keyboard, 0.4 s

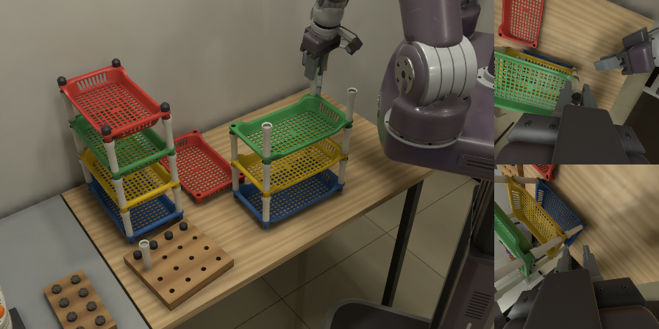R 179 848 1325, -12 79 -60, 14 61 78, 25. L 159 722 1234, -12 98 15, 74 -1 67, 22. Base. Camera 1037, -1 64 77, 100 2 0

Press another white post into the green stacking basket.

L> d1 f4 s1 x21
